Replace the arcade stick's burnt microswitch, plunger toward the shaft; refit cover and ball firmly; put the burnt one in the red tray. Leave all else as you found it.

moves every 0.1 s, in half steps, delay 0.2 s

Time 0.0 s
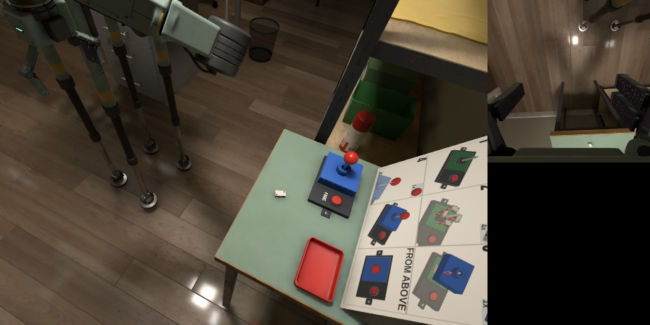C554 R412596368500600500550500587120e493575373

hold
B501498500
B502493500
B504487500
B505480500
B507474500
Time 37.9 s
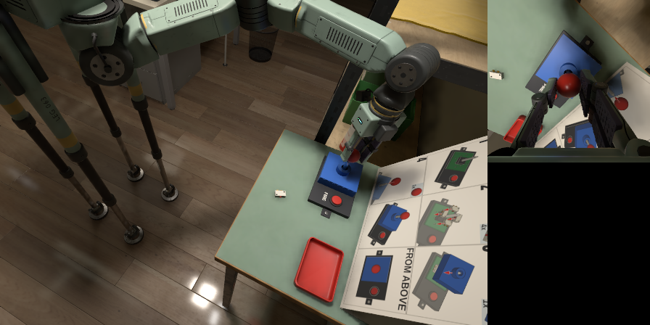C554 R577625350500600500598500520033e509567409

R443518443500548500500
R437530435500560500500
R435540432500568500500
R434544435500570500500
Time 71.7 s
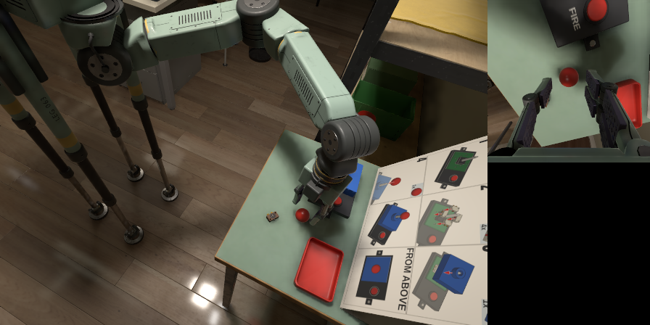C554 R546641319500600500570500429050e512573402

R500514500
R500530500
R500538500
R501534502
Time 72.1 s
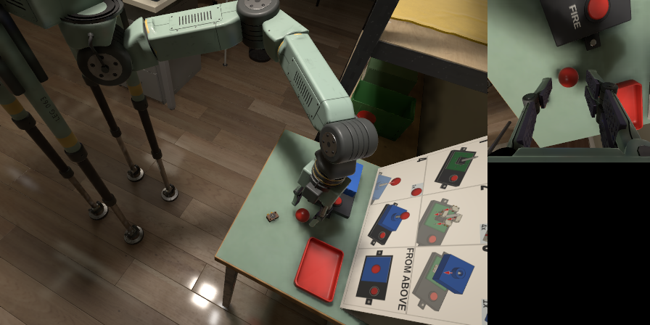C554 R546643319500600500570500429050e512574402

R500524500
R500518500
R500510500
hold
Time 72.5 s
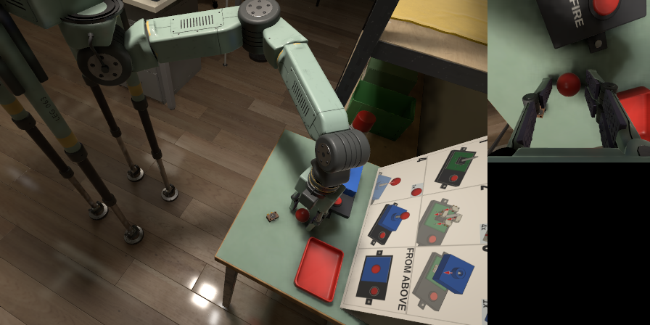C554 R546649319500600500570500429050e513577402

hold
hold
R500500500500500500460
R500500500500500500460
R500500500500500500460
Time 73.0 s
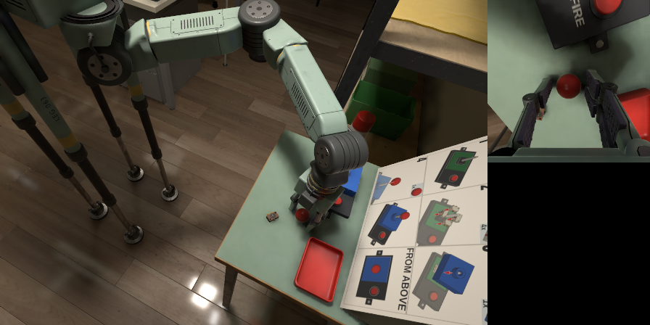C554 R546650319500600500570500429050e513578402

R500500500500500500460
R500500500500500500465
hold
hold
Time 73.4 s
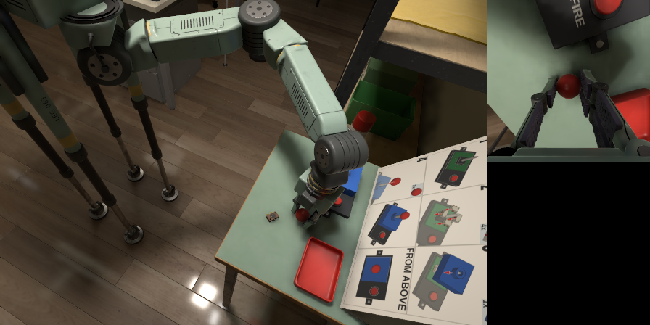C554 R546650319500600500570500429034e513578402

hold
R500496500
R500488500
R500478500
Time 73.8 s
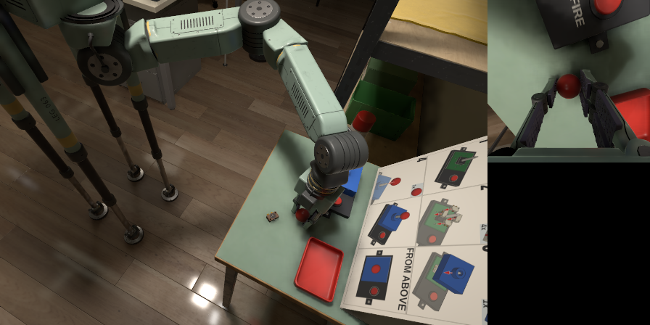C554 R546650319500600500570500429033e513578402

R500470500
R500472500
hold
R500496500
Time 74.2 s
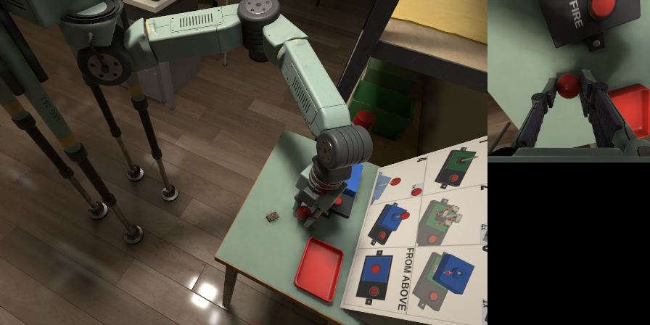C554 R546645319500600500570500429033e512576402

hold
hold
R511480511500486500500
R527460525500466500500
R545448546500444500500
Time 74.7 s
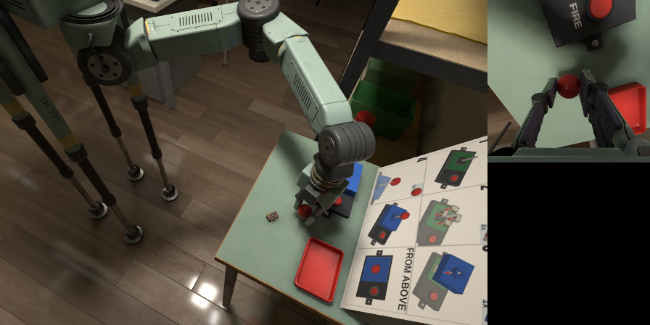C554 R546644319500600500570500429033e512575402

R559446563501426502500e490478526
R568446571500414503500
R571450572500410500500
R571456572502410499500
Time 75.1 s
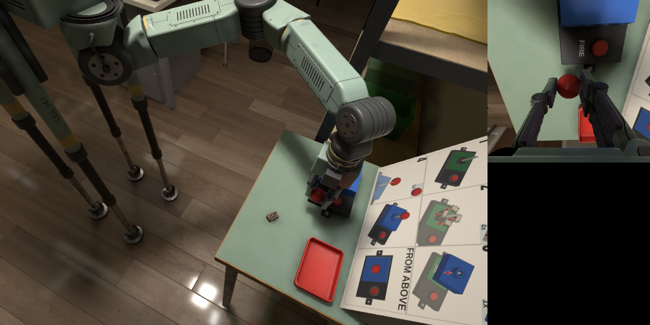C554 R555635327500600500591500459033e510570406

R571464572502416499500
R562476564500432500500
R548490549500452500500
R529504531502472499500
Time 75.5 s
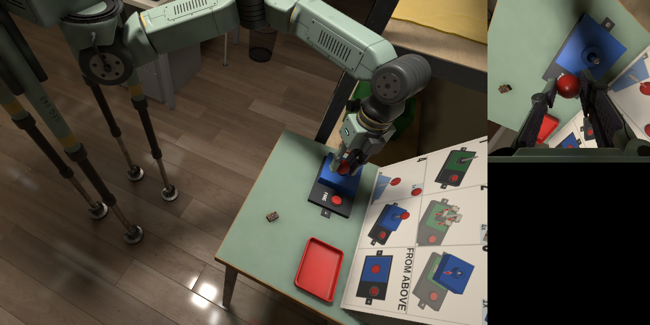C554 R570625342500600500598500522033e508566409

R513516513502488499500
R504516502
R500506500
hold
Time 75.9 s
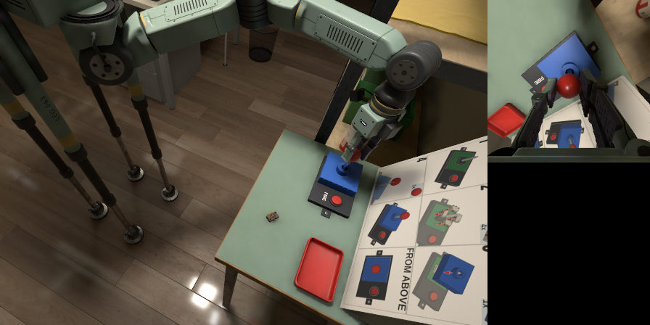C554 R576625349500600500589500545033e509566409

hold
hold
R502502499
R502504499
R502506499
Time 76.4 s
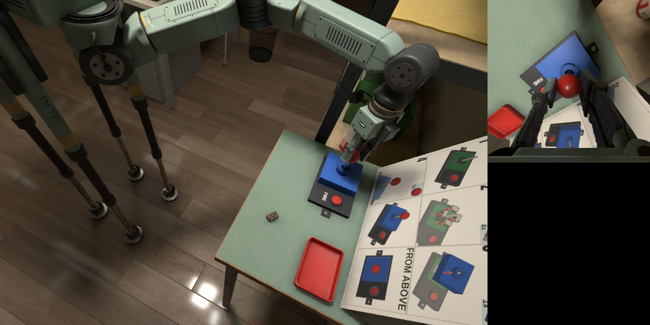C554 R576626350500600500589500545033e509566409

R500508500
R500508500
R500510500
R502510499
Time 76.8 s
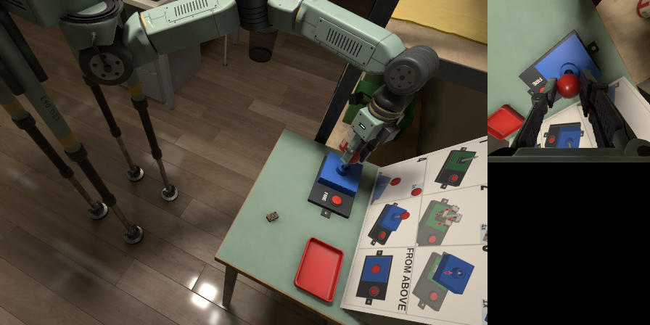C554 R577627349500600500590500545033e509567409

R502500499
hold
hold
hold
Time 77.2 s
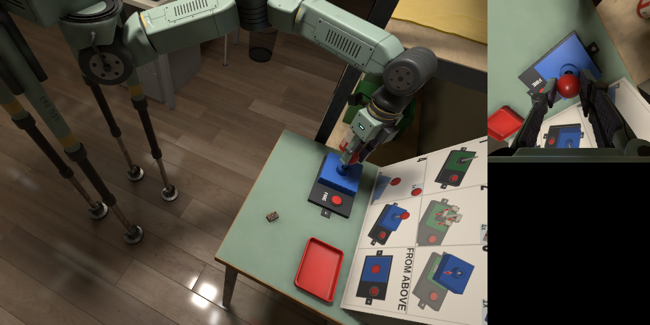C554 R577628350500600500590500545033e509567409

hold
hold
R502500499500518500500
R502500499500540500500
R502500499500564500500
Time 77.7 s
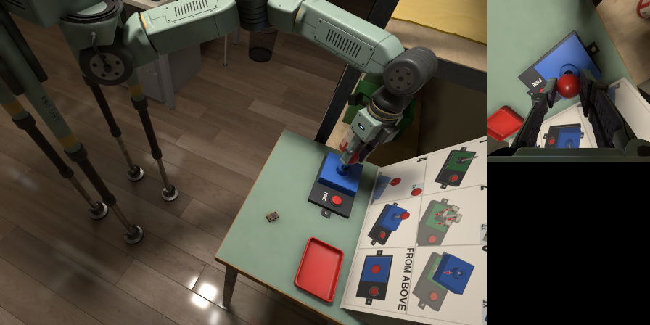C554 R577628350500600500590500544033e509567409

R500500500499580498500
R500500500499598498500
R500500500500608500500
R500500500500610500500
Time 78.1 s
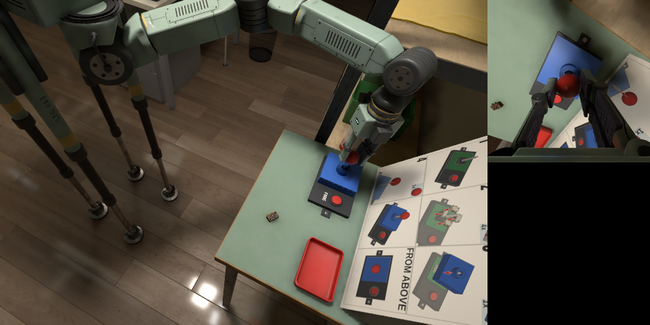C554 R577628350500600500600500497033e509569410

R500500500500612500500
R500502500500612500500
R500502500500612500500
R500502500499614498500
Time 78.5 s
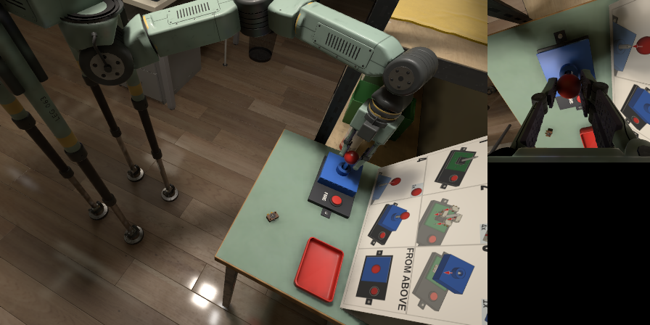C554 R577628350500600500568500427033e510571410

R500502500499614498500
R500502500500610500500
R500502500500612500500
R500502500499612498500
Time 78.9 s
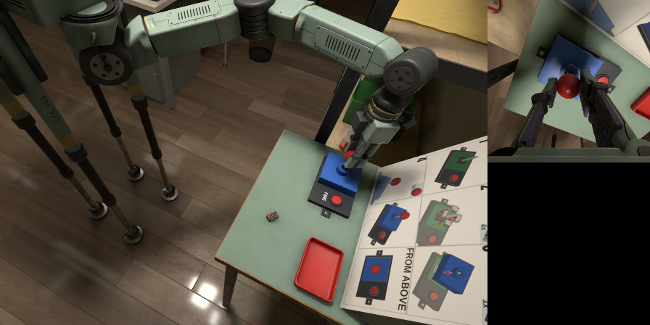C554 R577628349500600500494500400033e510573410

R500502500500614500500
R500502500500614500500
R500502500500612500500
R500502500500614500500
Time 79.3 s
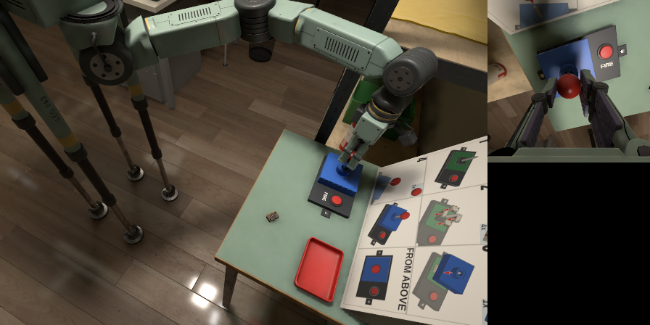C554 R577628349500600500424500435033e511575410

R500502500500612500500
R500502500500610500500
R500502500500612500500
R500502500500614500500
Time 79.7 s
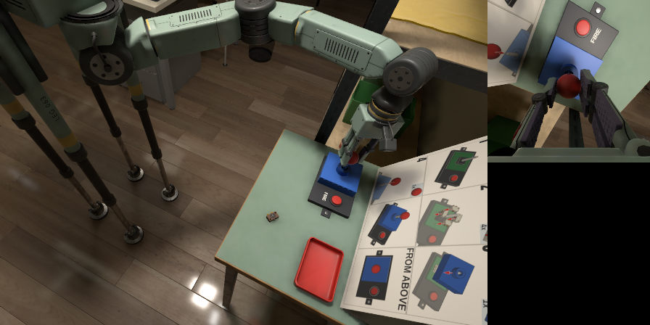C554 R577628349500600500400500510033e511577411

R500502500500614500500
R500502500500612500500
R500502500500612500500
R500502500499610498500
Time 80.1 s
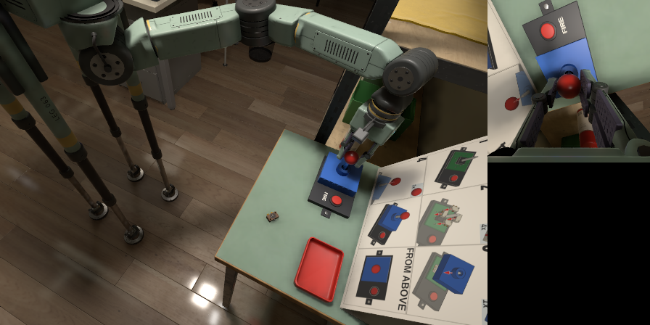C554 R577628349500600500439500579033e511578410

R500502500499612498500
R500502500500612500500
R500502500500604500500
R500502500500566500500
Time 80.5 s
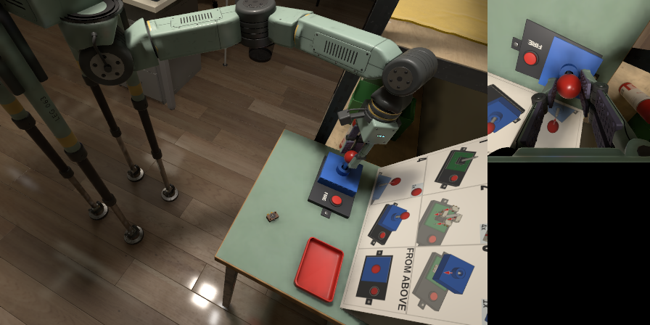C554 R577628349500600500515500599033e511579411

R500502500500528500500
hold
hold
R502502499500492500510
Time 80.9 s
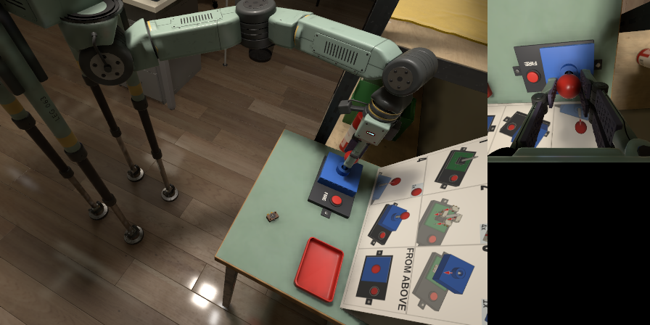C554 R577628349500600500552500585033e511580411

R502502499500478500509
R500502500500442500500
R500500500500404500500
R500498500500384500500
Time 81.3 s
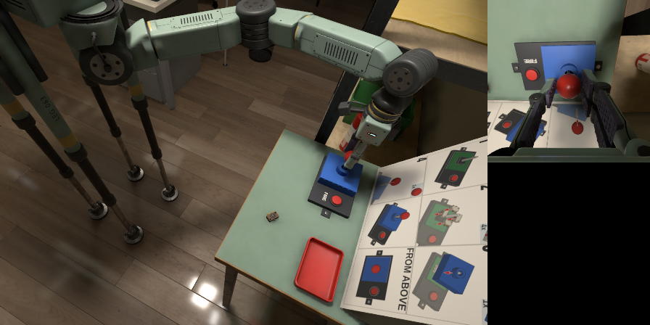C554 R577628349500600500543500591041e511580410

R500500500500382500500
R500500500500384500500
R501500502500382500500
R501500502498380501500
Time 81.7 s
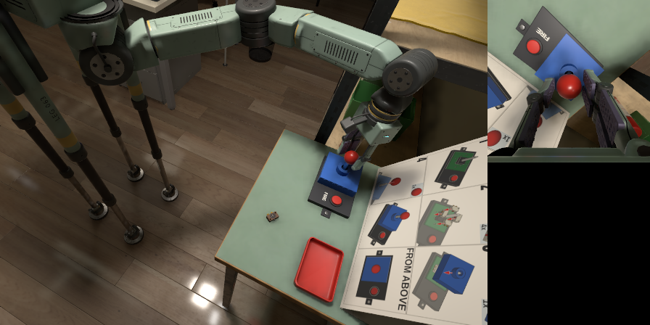C554 R577628349500600500465500594042e511578411

R500500500498380501500
R500498500500384500500e500500500
R500498500500384500500
R500500500500382500500
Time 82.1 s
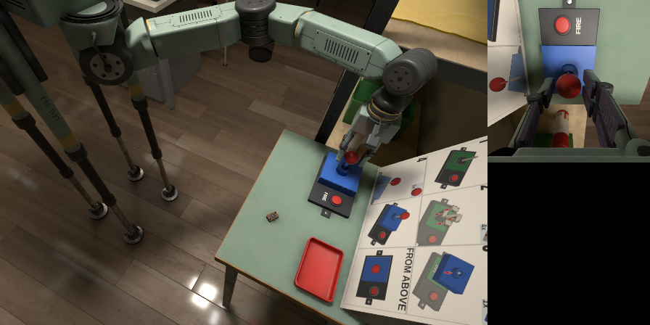C554 R577628350500600500406500535042e511577411

R500500500500382500500
R500500500501384502500
R500500500501384502500
R500500500500380500500
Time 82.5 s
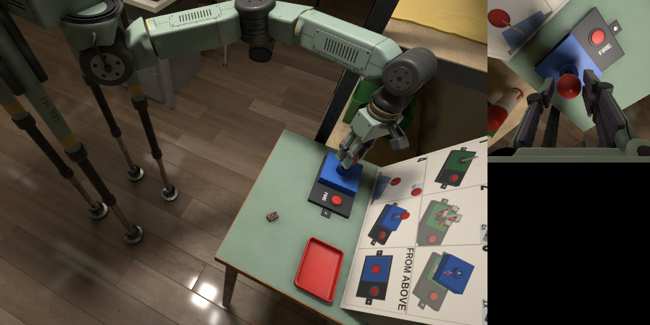C554 R577628349500600500412500453042e511576411

R500500500500380500500
R500500500500382500500
R500500500500384500500
R499500498500380500500
